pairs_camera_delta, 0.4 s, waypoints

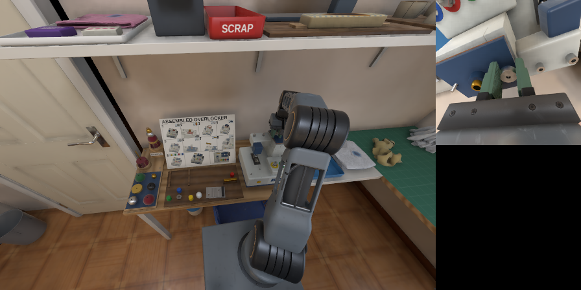R 295 -57 735, 0 68 73, -100 -6 6, 24. Base. Camera 749, 0 -68 -73

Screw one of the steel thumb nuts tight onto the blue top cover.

position x=-1 y=-1 z=+1 rotation rx=+0.3 ry=-4.9 rz=-5.6 grip=+15 | base forward=+0 left=+0 turn_left=+0.0
